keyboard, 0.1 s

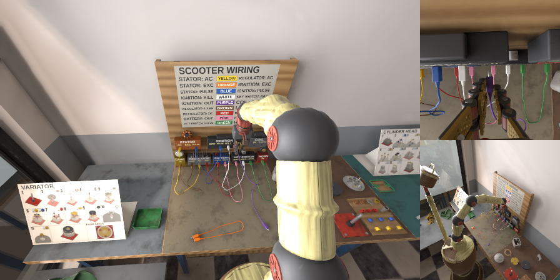R 157 629 657, 0 98 19, 100 -1 6, 11. Base. Camera 864, 0 65 76, 100 0 0

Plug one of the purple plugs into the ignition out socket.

> w5 x11
